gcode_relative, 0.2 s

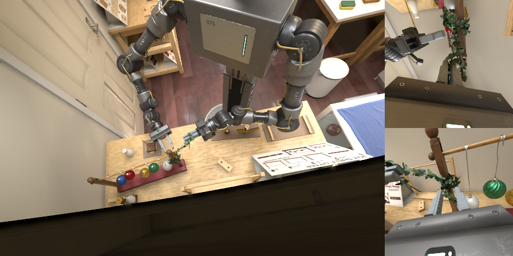R 564 -97 201, 49 87 -9, 87 -49 0, 30. L 484 -25 266, 83 -56 -4, 52 75 40, 7. Base. Camera 655 253 1104, -25 -30 -92, -51 85 -14

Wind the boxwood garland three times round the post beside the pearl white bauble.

T2 G91 G1 X-0.7 Y0.8 Z-0.7 A0.0 B0.0 C0.0 S6.1
